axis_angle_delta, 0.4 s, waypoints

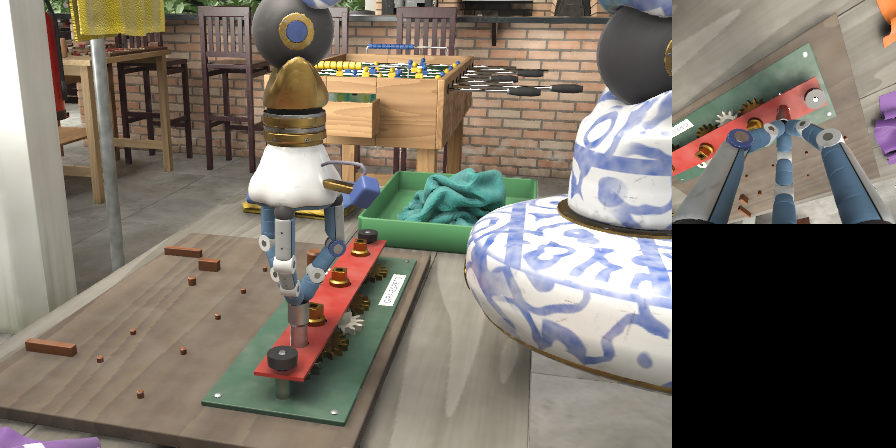R 389 145 120, 0 0 -100, 84 54 0, 1, tips 0 -7 147, 8 5 147, -7 4 148. Base. Camera 170 784 397, 26 -92 -30, -96 -27 0

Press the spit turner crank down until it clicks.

position: -0.1 0.0 -0.2; gripper: 0.0; thumb: 0.0 0.6 -0.3; index: -0.7 -0.4 -0.4; middle: 0.7 -0.4 -0.4
